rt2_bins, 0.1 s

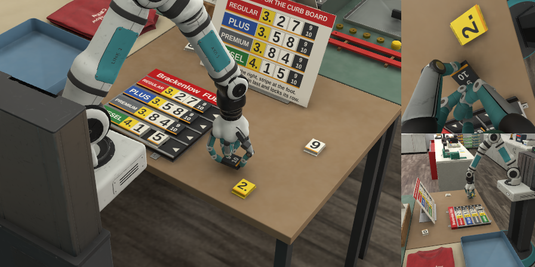R 417 -204 41, 0 -2 -100, -1 100 -2, 50, tips 0 -38 149, -20 7 93, 17 25 147, -18 25 147, 13 4 121. Base. Camera -823 -895 1280, 65 42 -63, 54 -84 0

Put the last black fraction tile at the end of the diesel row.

0 127 134 134 128 127 115 198 128 128 128 128 128 128 128 128 128 128 128 128 128 128 128 128 128 128
